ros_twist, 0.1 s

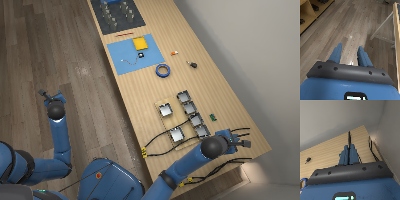R 629 -440 328, 64 -52 -57, -70 -70 -15, 7. L 378 505 162, 35 74 -57, 91 -42 0, 48. Base. Camera 278 -146 1048, 38 17 -91, 51 -86 6

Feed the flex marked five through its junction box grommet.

right_twist: {linear: {x: 0.013, y: 0.237, z: -0.005}, angular: {x: -0.11, y: 0.04, z: 0.09}}
right_gripper: {position: 0.000}
left_twist: {linear: {x: 0.000, y: 0.000, z: 0.000}, angular: {x: 0.00, y: 0.00, z: 0.00}}
left_gripper: {position: 0.048}
cmd_vel: {linear: {x: 0.000, y: 0.000}, angular: {z: 0.00}}
